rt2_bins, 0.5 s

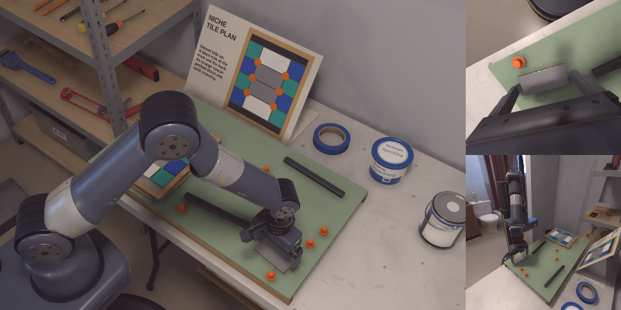R 414 -332 806, 1 0 -100, 14 99 0, 110. Base. Camera -158 -632 1917, 52 39 -76, 60 -80 0

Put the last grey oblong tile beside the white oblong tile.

0 128 128 121 128 128 128 0 128 128 128
